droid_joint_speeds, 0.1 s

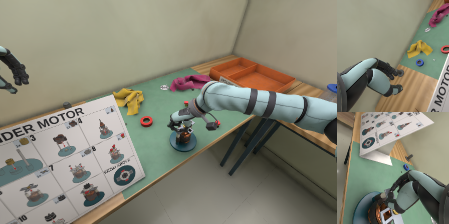R joints 81 60 -69 105 110 -57 2, 506 -86 91, 0 0 -100, 31 95 0, 0, tips 15 28 90, 16 47 91, 5 36 57. L joints 126 96 -88 116 118 -93 82, 483 307 327, 0 0 -100, -99 -12 0, 23, tips 13 -22 104, 20 -57 105, 5 -57 106. Torso joints 202. Base. Camera 174 -8 508, 72 -8 -69, -10 -99 2

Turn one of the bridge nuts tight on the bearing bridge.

[0.06, 0.08, -0.12, 0.22, -0.56, 0.21, 0.82, 1.00, 0.000, 0.000, 0.000, 0.000, 0.000, 0.000, 0.000, 0.000, 0.000, 0.00, 0.00, 0.00, 0.00, 0.00, 0.00, 0.00, 0.72, 0.000, 0.000, 0.000, 0.000, 0.000, 0.000, 0.000, 0.000, 0.000, 0.000, 0.000, 0.000, 0.00]
